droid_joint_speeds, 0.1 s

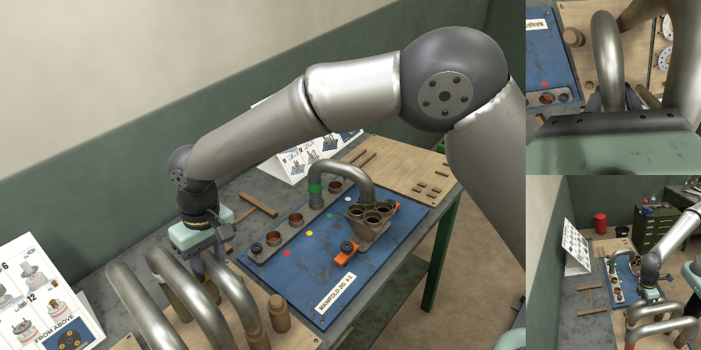R joints -11 31 16 87 0 58 24, 559 248 181, 0 16 -99, -1 99 16, 37. Torso joints 535. Base. Camera 138 376 675, 67 -47 -58, -66 -73 -16

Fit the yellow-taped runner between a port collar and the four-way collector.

[0.17, -0.11, 0.04, 0.01, 0.02, 0.14, -0.30, 0.76, 0.000, 0.000, 0.000, 0.00]
